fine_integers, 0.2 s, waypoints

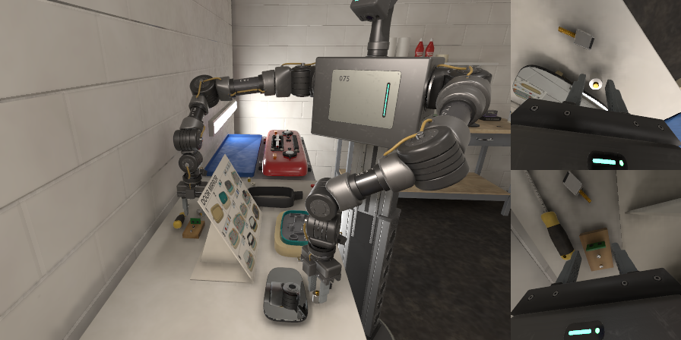R 466 -461 68, 0 0 -100, -60 80 0, 57. L 485 88 30, 1 0 -100, 39 92 0, 37. Base. Camera 1080 385 625, -70 -62 -35, -66 75 0
46632,-46077,6772,9902,-29811,-8,5701,48538,8797,2973,6207,30743,50,3700,0,0,0

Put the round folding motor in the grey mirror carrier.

46628,-46067,6774,9903,-29810,-9,5701,48602,8797,2767,6197,30724,44,3699,6,0,2
